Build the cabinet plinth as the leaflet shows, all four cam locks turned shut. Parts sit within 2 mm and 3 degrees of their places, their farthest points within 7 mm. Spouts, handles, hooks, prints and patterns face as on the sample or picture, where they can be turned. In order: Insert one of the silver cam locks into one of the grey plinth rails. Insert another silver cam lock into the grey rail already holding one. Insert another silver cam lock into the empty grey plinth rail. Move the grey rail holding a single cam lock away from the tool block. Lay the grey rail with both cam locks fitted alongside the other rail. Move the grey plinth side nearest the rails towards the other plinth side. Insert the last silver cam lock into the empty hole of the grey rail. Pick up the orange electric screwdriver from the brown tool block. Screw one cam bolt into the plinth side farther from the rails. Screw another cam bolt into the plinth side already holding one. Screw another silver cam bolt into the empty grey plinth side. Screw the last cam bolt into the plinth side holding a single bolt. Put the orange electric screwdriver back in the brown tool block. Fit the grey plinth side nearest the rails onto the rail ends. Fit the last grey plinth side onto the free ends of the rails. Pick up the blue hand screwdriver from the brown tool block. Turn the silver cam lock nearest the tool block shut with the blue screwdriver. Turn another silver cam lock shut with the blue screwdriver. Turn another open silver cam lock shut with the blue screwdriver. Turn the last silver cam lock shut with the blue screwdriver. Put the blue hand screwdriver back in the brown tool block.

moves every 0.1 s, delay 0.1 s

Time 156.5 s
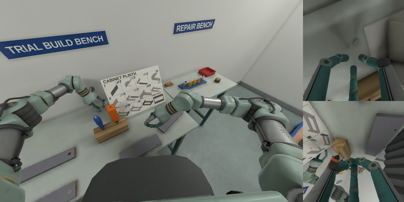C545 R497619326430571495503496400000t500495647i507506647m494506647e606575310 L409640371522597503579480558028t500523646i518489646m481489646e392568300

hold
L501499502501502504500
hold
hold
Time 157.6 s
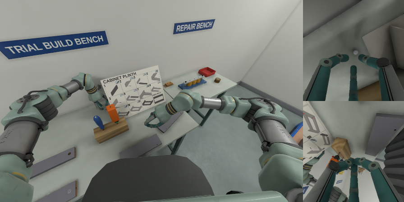C545 R497619326429571495503496400000t500495647i507506647m494506647e606575310 L410641377510599502585490552028t500523646i518489646m481489646e401567306

hold
hold
L504502501
L506507504
L508511505
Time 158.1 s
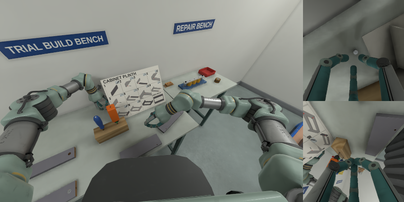C545 R497619326430571495503496400000t500495647i507506647m494506647e607575310 L411642377510599502585490552028t500523646i518489646m481489646e402568307

L508512505
L506511503
L504510501
L501510499
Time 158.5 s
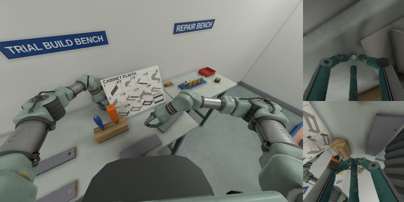C545 R497619326429571495503496400000t500495647i507506647m494506647e606575310 L413646379510599502585490552028t500523646i518489646m481489646e406570309

Rm505498497 L501509498
L501506497
hold
L500500497
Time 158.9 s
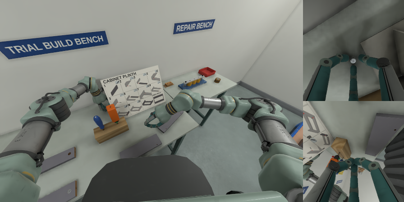C545 R497619326429571495503496400000t500495647i507506647m494506647e606575310 L413649380510599502585490552028t500523646i518489646m481489646e409572309

Lt500497500i498502500m503502500
Lt500496500i497502500m504502500
Lt500496500
Lt500496500i497502500m504502500
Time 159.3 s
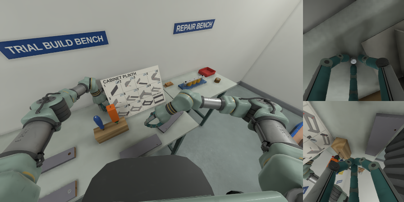C545 R497619326429571495503496400000t500495647i507506647m494506647e606575310 L413650380510599502585490552022t500520646i517490646m484491646e409572309

Rt500503498 Lt500496500i497502500m504502500
Lt500496500i497502500m504502500
Lt500496500i496502500m504502500
Lt500496500i496502500m504503500
